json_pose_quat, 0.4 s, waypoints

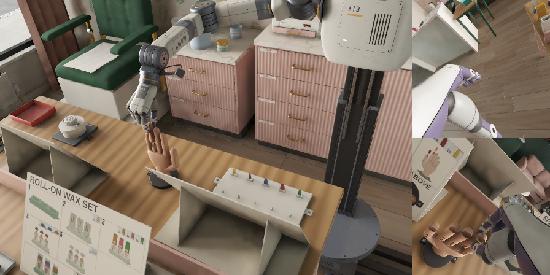R 585 -529 228, 1 -1 -100, 100 6 1, 4, tips 17 32 124, 16 59 125, 6 45 63, -10 43 56, -22 42 51. L 450 250 430, 0 0 -100, -94 -34 0, 96, tips 15 12 123, 21 -106 124, 4 -106 125, -13 -107 122, -28 -104 102. Base. Camera 1269 137 913, -65 -43 -62, -50 86 -8
{"right": {"position": [0.585, -0.529, 0.228], "rotation": [0.010, 0.684, 0.729, -0.001], "gripper": 0.004, "thumb": [0.017, 0.032, 0.124], "index": [0.016, 0.059, 0.125], "middle": [0.006, 0.045, 0.063], "ring": [-0.010, 0.043, 0.056], "little": [-0.022, 0.042, 0.051]}, "left": {"position": [0.450, 0.250, 0.430], "rotation": [0.001, -0.819, 0.573, 0.001], "gripper": 0.096, "thumb": [0.015, 0.012, 0.123], "index": [0.021, -0.106, 0.124], "middle": [0.004, -0.106, 0.125], "ring": [-0.013, -0.107, 0.122], "little": [-0.028, -0.104, 0.102]}, "base": [0.000, 0.000, 0.000]}

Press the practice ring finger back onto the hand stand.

{"right": {"position": [0.585, -0.530, 0.219], "rotation": [0.012, 0.688, 0.725, -0.002], "gripper": 0.000, "thumb": [0.019, 0.051, 0.118], "index": [0.019, 0.040, 0.118], "middle": [0.006, 0.044, 0.063], "ring": [-0.010, 0.043, 0.055]}, "left": {"position": [0.450, 0.250, 0.431]}}
